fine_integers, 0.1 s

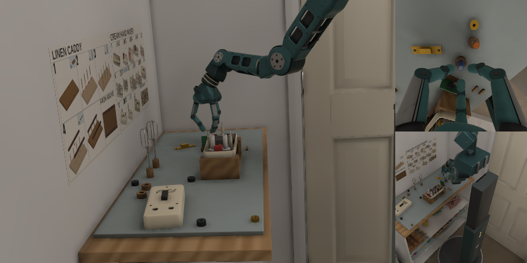R 511 -310 79, -1 1 -100, -100 0 1, 31, tips 0 -24 152, 21 12 152, -21 12 152. Base. Camera 309 1444 527, 13 -96 -25, -99 -12 -8
51081,-31030,7883,22242,-22162,-188,3129,0,-2359,15190,2101,1213,15246,-2077,1199,15206,0,0,0

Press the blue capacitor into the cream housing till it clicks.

51216,-31127,7270,22258,-22161,-16,3094,0,-2408,15227,2081,1224,15186,-2086,1200,15201,6,0,-1
